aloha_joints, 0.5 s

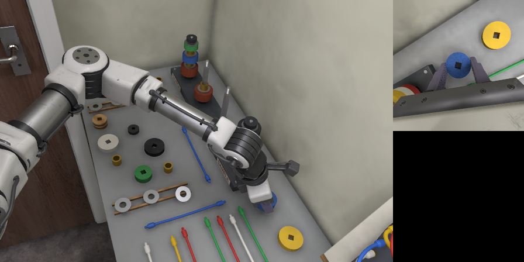R joints -27 90 99 107 -71 -61 141, 732 -287 843, 29 -32 -90, -74 -67 0, 49. Torso joints 627. Base. Camera 250 -369 1555, 57 36 -74, 61 -79 8
[-0.463, 1.566, 1.728, 1.876, -1.239, -1.064, 2.464, 0.45, 0.627, 0.000, 0.000, 0.000]

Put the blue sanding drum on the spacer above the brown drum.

[-0.655, 1.663, 1.624, 2.159, -1.269, -1.191, 2.227, 0.39, 0.631, 0.000, 0.000, 0.000]
